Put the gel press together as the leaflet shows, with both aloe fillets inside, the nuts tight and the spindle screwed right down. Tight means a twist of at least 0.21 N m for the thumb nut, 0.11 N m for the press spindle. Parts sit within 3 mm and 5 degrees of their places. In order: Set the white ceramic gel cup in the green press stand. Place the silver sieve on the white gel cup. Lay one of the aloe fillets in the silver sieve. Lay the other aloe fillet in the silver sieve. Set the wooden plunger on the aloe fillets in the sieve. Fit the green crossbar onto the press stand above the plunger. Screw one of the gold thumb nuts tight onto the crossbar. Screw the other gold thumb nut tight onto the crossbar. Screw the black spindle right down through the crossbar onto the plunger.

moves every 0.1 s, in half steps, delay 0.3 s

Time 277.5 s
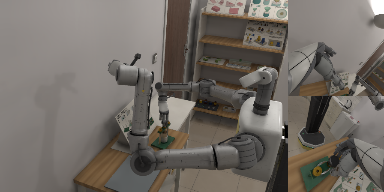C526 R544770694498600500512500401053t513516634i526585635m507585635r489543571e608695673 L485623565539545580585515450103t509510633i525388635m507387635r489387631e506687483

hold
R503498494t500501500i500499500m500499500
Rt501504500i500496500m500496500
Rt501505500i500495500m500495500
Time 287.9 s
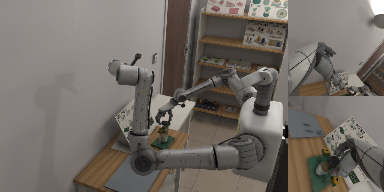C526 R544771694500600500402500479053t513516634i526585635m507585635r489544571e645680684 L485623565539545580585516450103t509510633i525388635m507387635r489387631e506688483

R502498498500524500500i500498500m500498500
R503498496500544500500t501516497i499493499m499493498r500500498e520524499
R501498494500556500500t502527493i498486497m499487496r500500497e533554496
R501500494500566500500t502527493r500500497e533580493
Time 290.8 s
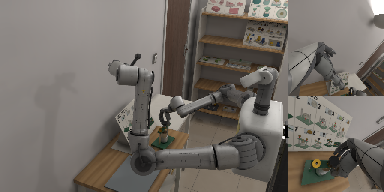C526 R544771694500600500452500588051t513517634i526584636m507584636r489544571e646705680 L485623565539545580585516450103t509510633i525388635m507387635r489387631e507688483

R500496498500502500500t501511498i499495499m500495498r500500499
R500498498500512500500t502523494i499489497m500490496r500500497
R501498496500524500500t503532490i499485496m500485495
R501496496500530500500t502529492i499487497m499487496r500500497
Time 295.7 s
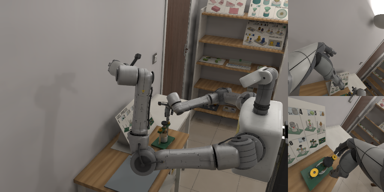C526 R549761692491600500506500600065t512511634i526591636m506591636r489544571e639710678 L485623565539545580585516450103t509510633i525388635m507387635r489387631e507688483

R560476476496474530500e613432500
R560476476494474529500
R560476478494476529500
R559476480492476529500
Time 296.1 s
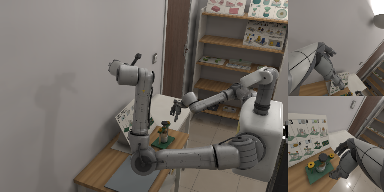C526 R560755688471596497487499599069t512508634i526593636m506594636r489544571e663702681 L485623565539545580585516450103t509510633i525388635m507387635r489387631e507688483

R551480481490478527500
R543484482491482521500
R530490488494486515500
R519494493497492510500
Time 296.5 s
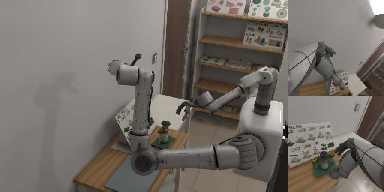C526 R572750683454588486470500596070t512508634i526593636m506594636r489544571e685684678 L485623565539545580585516450103t509510633i525388635m507387635r489387631e507688483

R511496495
R505496497500498502500
R502498498
R502498498500500500500
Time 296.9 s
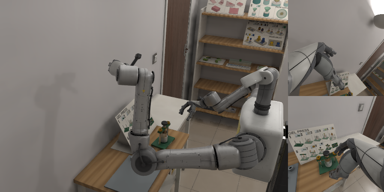C526 R576749680447582479462500593069t512508634i526593636m506594636r489544571e694675674 L485623565539545580585516450103t509510633i525388635m507387635r489387631e507688483

hold
hold
hold
hold
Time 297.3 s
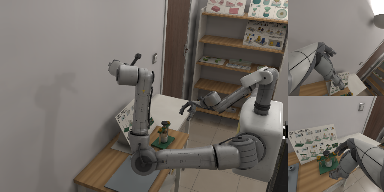C526 R577749680447582478462500592069t512508634i526593636m506594636r489544571e695675674 L485623565539545580585516450103t509510633i525388635m507387635r489387631e507688483

hold
hold
hold
hold
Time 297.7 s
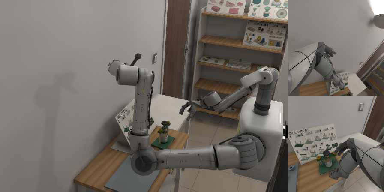C526 R577749680447582478462500593069t512508634i526593636m506594636r489544571e695675674 L485623565539545580585516450103t509510633i525388635m507387635r489387631e507688483

hold
hold
hold
hold
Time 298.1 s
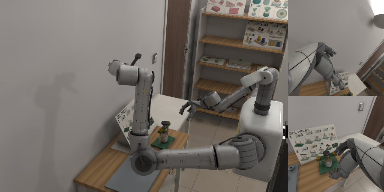C526 R577749680447582478462500593069t512508634i526593636m506594636r489544571e695675674 L485623565539545580585516450103t509510633i525388635m507387635r489387631e507688483

done
